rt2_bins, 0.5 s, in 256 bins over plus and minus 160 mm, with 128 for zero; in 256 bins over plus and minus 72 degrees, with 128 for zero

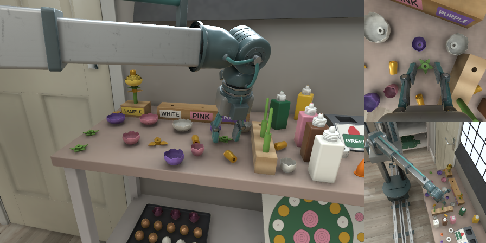R 717 506 819, -13 32 -94, 93 37 0, 41. Base. Camera 737 -37 1077, -22 90 -38, 97 23 -1

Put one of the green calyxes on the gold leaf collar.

0 133 143 163 128 128 127 161 128 128 128
